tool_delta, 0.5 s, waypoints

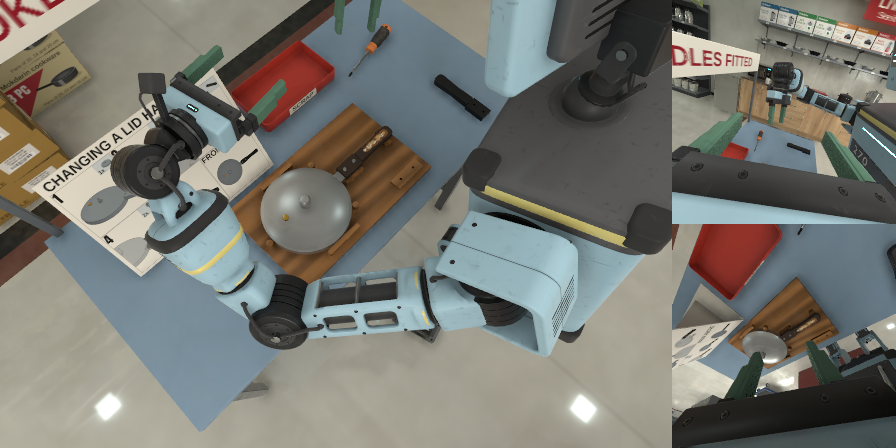R 36 658 679, -9 94 -33, 95 18 26, 60. L -135 502 429, 56 7 83, 83 -3 -56, 110. Base. Camera 952, 0 94 35, 100 0 0

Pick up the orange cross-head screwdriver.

R583554560467543546500 L499501500500500500500 B500500500
